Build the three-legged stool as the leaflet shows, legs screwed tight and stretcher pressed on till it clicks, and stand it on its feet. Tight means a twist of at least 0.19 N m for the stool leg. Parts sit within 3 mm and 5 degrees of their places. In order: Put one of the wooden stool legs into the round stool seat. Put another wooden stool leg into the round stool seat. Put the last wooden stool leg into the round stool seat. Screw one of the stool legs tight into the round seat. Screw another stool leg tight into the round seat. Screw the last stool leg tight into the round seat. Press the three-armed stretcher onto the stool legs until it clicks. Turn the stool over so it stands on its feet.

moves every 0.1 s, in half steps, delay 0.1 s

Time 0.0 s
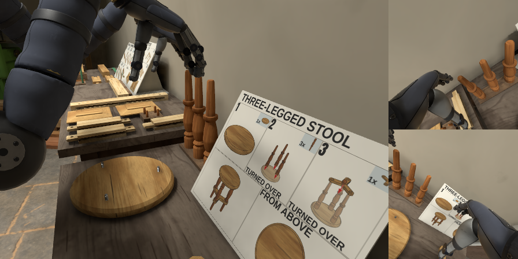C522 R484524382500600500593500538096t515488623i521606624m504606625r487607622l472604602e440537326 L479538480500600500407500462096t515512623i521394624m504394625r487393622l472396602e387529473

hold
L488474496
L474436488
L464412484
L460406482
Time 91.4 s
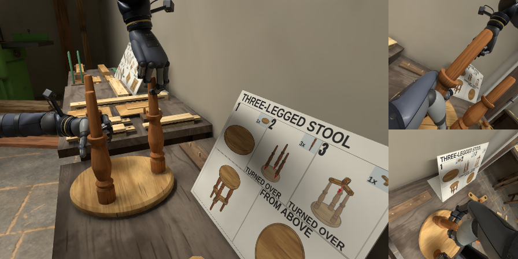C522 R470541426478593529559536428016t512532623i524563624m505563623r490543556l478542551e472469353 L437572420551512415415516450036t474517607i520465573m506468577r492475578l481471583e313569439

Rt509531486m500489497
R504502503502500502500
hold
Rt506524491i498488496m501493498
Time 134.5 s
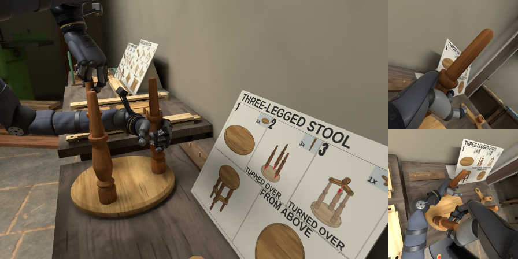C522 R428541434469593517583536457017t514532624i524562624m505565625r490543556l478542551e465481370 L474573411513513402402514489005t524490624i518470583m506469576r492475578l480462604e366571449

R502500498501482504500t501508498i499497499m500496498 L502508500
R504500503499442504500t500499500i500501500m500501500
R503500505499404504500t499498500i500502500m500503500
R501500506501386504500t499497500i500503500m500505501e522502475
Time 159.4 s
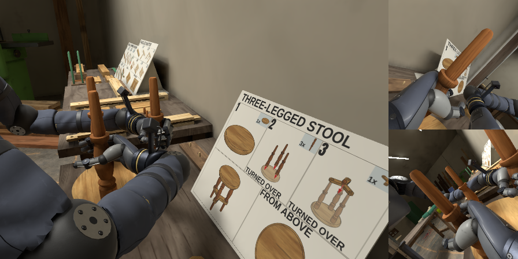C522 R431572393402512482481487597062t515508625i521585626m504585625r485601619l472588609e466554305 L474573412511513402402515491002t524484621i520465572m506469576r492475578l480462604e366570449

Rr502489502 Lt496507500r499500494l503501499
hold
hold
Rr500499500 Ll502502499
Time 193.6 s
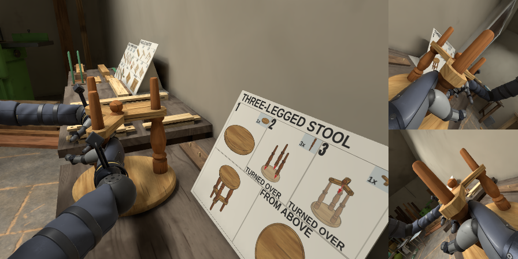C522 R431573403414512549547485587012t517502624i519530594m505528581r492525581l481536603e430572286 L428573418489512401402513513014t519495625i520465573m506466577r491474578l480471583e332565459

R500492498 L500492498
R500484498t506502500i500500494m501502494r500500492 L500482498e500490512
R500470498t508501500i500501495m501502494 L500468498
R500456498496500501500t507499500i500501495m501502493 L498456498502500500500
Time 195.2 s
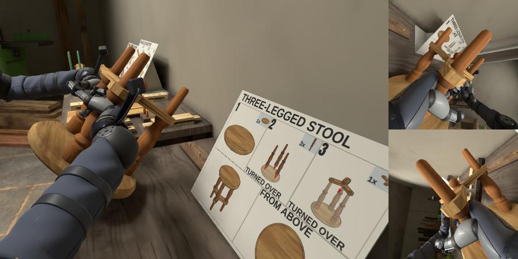C522 R440538397421466552538539584017t527501625i520535572m506531576r492525578l480536604e444560276 L437540412492476403414452519015t512496625i520464573m506466577r491474578l480471582e339552475

R528486478483500534500i500503495 L528486478491502533500e538484516
R530488476483498534500t500501500 L530486476491500533500e540484514
R532490477483498534500t502503501 L530488476491500535500t500498500e541486512
R532490477482498536500t503503501i501502495l504498498 L532490477491500535500
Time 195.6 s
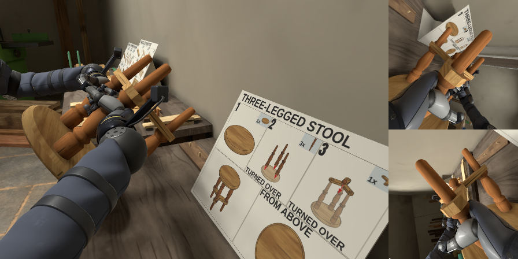C522 R448535392432453556526555579019t521500625i519536572m506531576r492525578l479536604e446556271 L443538407499466406429434525017t512497625i520464573m506466577r491474578l480471582e347550477

R534492477482498536500 L532490475491502535500
R534494475482498536500e516464474 L532492475491502535500
R534494477482498538500 L534494475490502537500
R534496477482498538500 L534494475490500537500
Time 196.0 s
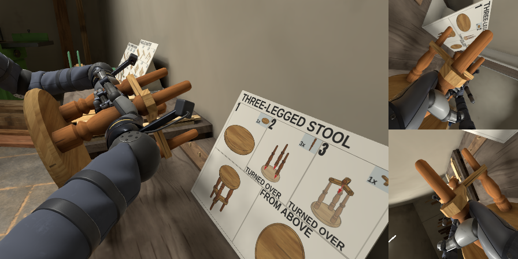C522 R456534388445442561510567573019t523499625i520536572m506531576r492525578l480536604e447551266 L451537402508458410448421533015t512495625i520464573m506466577r491474578l480471582e356549477

R534498479482498538500 L534496477490500537500
R534500479482498538500e500486488 L532498479490502537500
R533500481482498540500e491500493 L532500479488502537500
R531502482482496540500e495498493 L533502481488500539500
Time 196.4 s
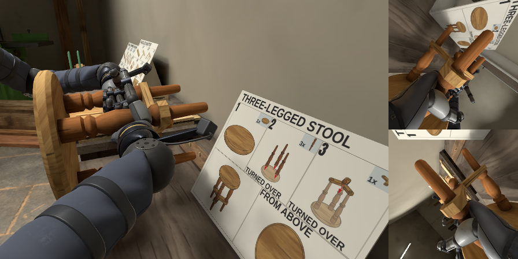C522 R465534383461436566492574567019t523499625i520536572m506531576r492525578l480536604e447547263 L459537397520453414470414541016t512496625i520464573m506466577r491474578l480471582e365548476

R531504482482496540500e499496496 L531502482490502539500
R530504486482498540500e499494494 L531504484490502539500
R528508488480498541500e499496496 L528506486488500539500
R526508490480496541500e505492497 L526508488488502539500
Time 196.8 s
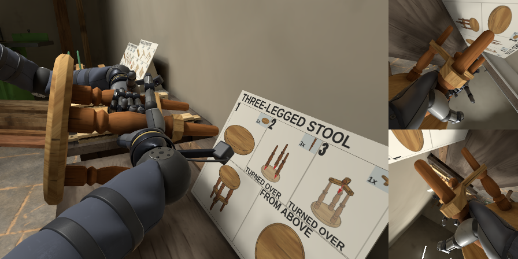C522 R473536380478435573472575559020t523499625i520536572m506531576r492525578l481537604e445549263 L467539394532451419493413550015t512496625i520464573m506466577r491474578l480471582e373547474

R526508492482496542500e509490497 L526508490488502539500
R523510493482498542500e506496499 L523510493488502539500
R521514497482498542500e508494499 L521512495488502539500
R518514499482496542500e508496501 L519514497488502541500
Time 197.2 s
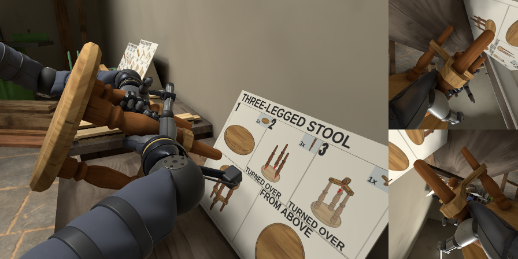C522 R480540378495439579452571552020t523499625i520536572m506531576r492525578l481537604e444549263 L473542392545453424515420558016t512496625i520464573m506466577r491474578l480471582e379547472

R516514500480496541500e507498505 L516514500488502541500
R514516502479496543500 L516516502488502539500
R512518504481498544500 L514518504488502539500
R509520505481498544500 L511520506488502541500
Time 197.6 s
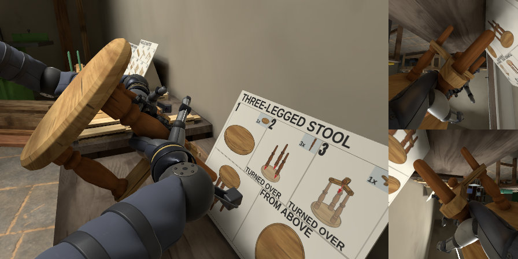C522 R485544379509448585434561545020t523498625i520536572m506531576r492525578l481537604e445550264 L478546392556459428535433565016t512496625i520464573m506466577r491474578l480471582e383546470

R507522505481496544500 L509522505488502541500
R507526505481496544500 L508524503488502541500
R506530503482496542500 L506530503486502538500
R504534503482498542500 L504534503486502538500
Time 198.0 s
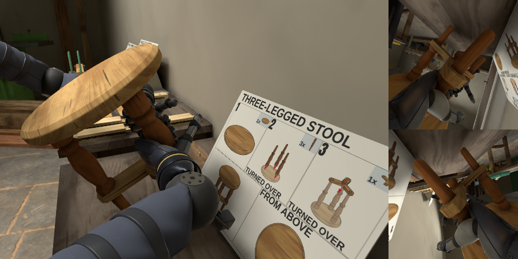C522 R488551380522461589420545539020t524499625i520536572m506531576r492525578l481537604e447549265 L480552393566469431551452571016t512496625i520464573m506466577r491474578l480471582e385547468

R502538500481498544500 L502538502486502538500
R502542500481496544500 L502542502488502539500
R500548500483496544500 L500548502488502541500e512502490
R498548500484498540500 L498550502486502536500e510504487
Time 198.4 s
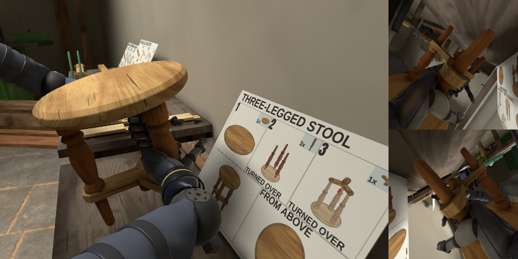C522 R489562380530477593410526535020t524499625i520536572m506531576r492525578l481537604e448549266 L482562394572480434561474575016t512497624i520464573m506466577r491474578l480471582e387549465

R496538499488498526500 L498540502492502523500
R496524497 L496526499
R496516497 L496518499
R496514499 L496516499
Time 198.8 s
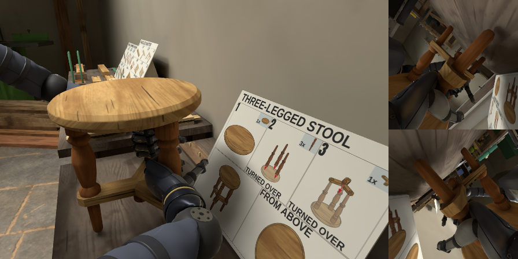C522 R490571380532486594408516534020t524499625i520536572m506531576r492525578l481537604e448551268 L482571394574487434564486575015t512496625i520464573m506466577r491474578l480471582e388550462

R496510499497498508500 L498512502t499500500
R496504499 L498508502
R496502497
hold
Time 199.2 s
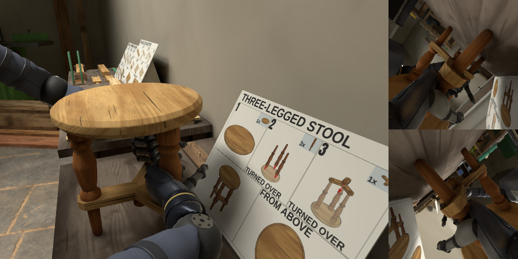C522 R490573381532487594407515534020t524499625i520536572m506531576r492525578l481537604e448552269 L482573394574487434564486575016t512497624i520464573m506466577r491474578l480471582e388551461

hold
R496500497t499502500i500501496m500501495r500499496l502498499 L496504499i500499497m500500495r500502495
Rt500501500i500500499m500500498r500500498l501499500 Lt499500500i500500499m500500498r500500498l501500500
Rt501500500i500501500m500501500r500501500l500501500 Lt500501500i500499500m500499500r500499500l500499500
Rt500498501i500501501m500502501r499502501l499502501 Lt500503500i500499501m500499501r499498501l499498501
Rl499502501 Lt500504500i500498501m500498500r499498501
Rt499499500l500501500 L498502498r499498500l500498501
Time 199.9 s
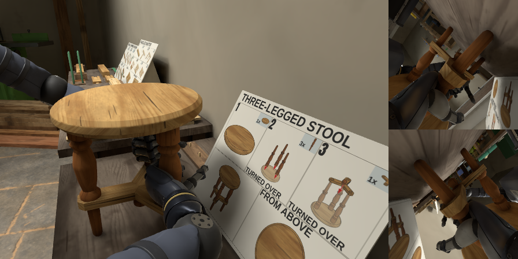C522 R489574380532487594407515534021t525497625i520536574m506532578r492526580l480539605e448552269 L482574394574488434564486575019t512499624i520464574m506466579r491473580l479470583e388551461

Rt497500500i500505520m499509519r498510513l497507502 Lt501503501i501495521m499491519r499488517l500488512
Rt493499500i501532546m498533540r497532533l496523503 Lt503503500i502474543m499472537r497463535l499468523
Rt491498500i501542546m498545542r496556537l496534502 Lt504504500i502461545m499451542r496447536l495453524
Rt491499499i501533527m499534524r498537524l497523501 L500502498498500500500i501466527m499467524r498466520l495465515
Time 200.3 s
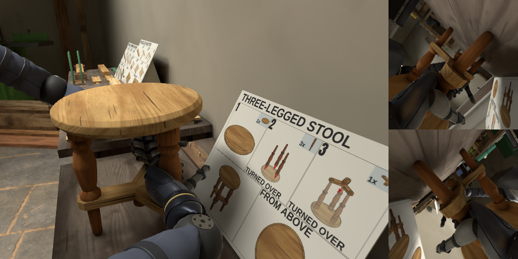C522 R489574380532487594407514533032t522494625i520541596m505540597r490536595l476548608e448552269 L481574394574488434564486575030t512504625i520460596m505458597r490461598l478458596e388551461

Ri500512505r499517506l499510500 Li500484507r500483505l499480503
Rm500502500r500501500l499502501 Li500499500m500501499l501495500
R500502502
Ri500499500 Lt500499500
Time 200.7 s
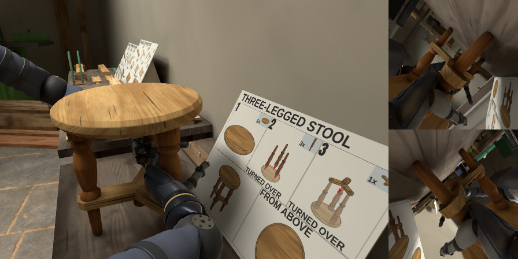C522 R489574380532488594407513533065t513493624i521572622m504574621r488573619l474571609e448552269 L481574394574488434564486575065t516506625i522428622m504425621r488425619l474421611e388551461

R500502502500500500500t501500500 Lt500499499m500501500
Rt502500501 Lt499498499
Rt503501501
Rt503501501 L500500498t499500500
Lt500499501i499493502m500494502r500495502l500495499
